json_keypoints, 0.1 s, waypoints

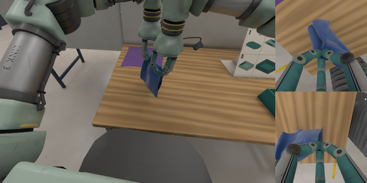R 451 -35 1004, 0 0 -100, -88 48 0, 0, tips 0 -9 144, 0 1 147, -10 2 145. L 557 30 1004, 0 0 -100, 2 -100 0, 2, tips 0 10 146, 5 -3 147, -10 -5 146. Base. Head 9 49. Camera 104 11 1278, 65 10 -75, 15 -99 0
{"right": {"points": [451.4, -35.0, 1123.8, 459.9, -39.6, 1003.8, 442.4, -29.9, 1003.9], "thumb": [0.0, -8.6, 144.5], "index": [0.0, 1.3, 146.7], "middle": [-10.3, 2.4, 144.9]}, "left": {"points": [557.7, 29.7, 1124.3, 557.7, 18.7, 1004.3, 557.3, 40.8, 1004.3], "thumb": [0.0, 9.6, 146.3], "index": [5.1, -3.5, 147.4], "middle": [-10.2, -5.0, 145.7]}, "base": [0.0, 0.0, 0.000], "head": [0.149, 0.849]}

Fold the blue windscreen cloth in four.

{"right": {"points": [472.2, -55.0, 1136.1, 490.1, -58.4, 1016.1, 454.5, -50.7, 1016.1], "thumb": [0.0, 5.5, 135.6], "index": [-23.8, -14.1, 125.3], "middle": [11.9, -6.5, 130.3]}, "left": {"points": [555.5, 40.5, 1136.6, 560.5, 23.5, 1016.6, 549.7, 57.4, 1016.6], "thumb": [0.0, -9.8, 135.1], "index": [-19.3, 11.8, 127.2], "middle": [12.9, 7.7, 130.0]}, "base": [0.1, -0.3, -0.001], "head": [0.152, 0.850]}
